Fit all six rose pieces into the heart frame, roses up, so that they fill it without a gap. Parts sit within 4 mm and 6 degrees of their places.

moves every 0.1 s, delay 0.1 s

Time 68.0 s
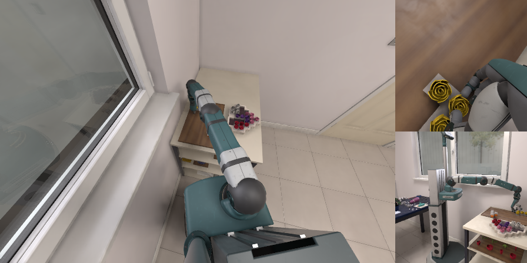C556 R498694441514580559482560422013t517526607i517565608m507544572e516613350

Rm500500497
Rm500500497
Rt500508496m500500497
R500497500
R500491500m500500497
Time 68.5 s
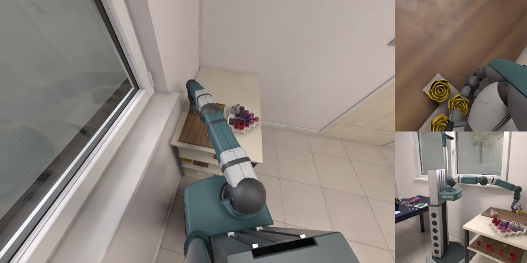C556 R498694441514580559482560422013t518526607i518565608m507544567e516613350

R500482500
R501476499m500500497
R503472499500502500500
R508472497500505500500
R524476492500515500500m500501499
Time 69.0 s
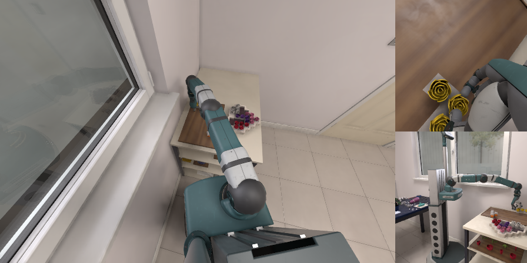C556 R499684441515580559480560423013t518526607i518565608m507544564e517602350

R542481485500525500500
R558489478500535500500
R568495474499542500500
R571500472499546500500
R571502471500547500500
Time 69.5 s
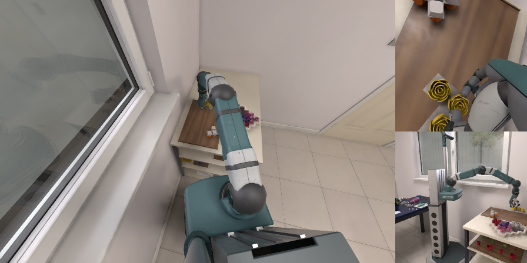C556 R526677430543580542443560445013t518526607i518565608m507545563e530581346

R569504471500547500500
R567504471500546500500
R560504474500543500500
R551503478500537500500
R535503485499526500500
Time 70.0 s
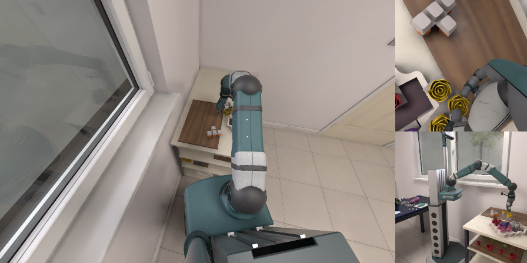C556 R560679414560580499420560503013t518526607i518565608m507545563e547573342

R520502492500515500500
R508501497500506500500
hold
hold
hold
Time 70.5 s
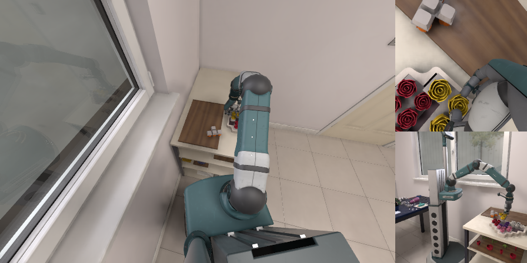C556 R567680411559580488422560518013t518526607i518565608m507545563e550573342

hold
hold
R499500500
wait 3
R500503500
R500506501499501500500
R500510501
